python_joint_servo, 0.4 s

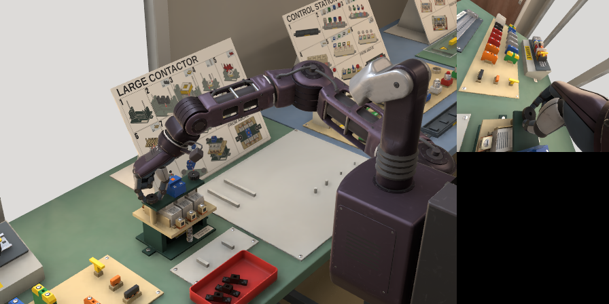R joints 105 12 -102 83 95 -48 18, 540 115 132, 0 0 -100, 58 82 0, 10, tips 11 23 104, 13 55 105, 6 37 59, -8 33 53, -17 33 48. Torso joints 605. Base. Camera -394 896 979, 58 -63 -52, -74 -67 -1
arm.servo_j([1.831, 0.215, -1.788, 1.441, 1.659, -0.829, 0.311])
arm.gripper.move(0.010)
arm.move_thumb(0.011, 0.023, 0.104)
arm.move_index(0.013, 0.055, 0.105)
arm.move_middle(0.006, 0.037, 0.059)
arm.move_ring(-0.008, 0.033, 0.053)
arm.move_little(-0.017, 0.033, 0.048)
torso.move(0.605)
base.move(0.000, 0.000, 0.000)

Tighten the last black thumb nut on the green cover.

arm.servo_j([1.986, 0.020, -1.948, 1.497, 1.359, -1.147, 1.513])
arm.gripper.move(0.000)
arm.move_thumb(0.015, 0.039, 0.100)
arm.move_index(0.016, 0.038, 0.099)
arm.move_middle(0.006, 0.037, 0.057)
arm.move_ring(-0.008, 0.033, 0.051)
arm.move_little(-0.017, 0.033, 0.045)
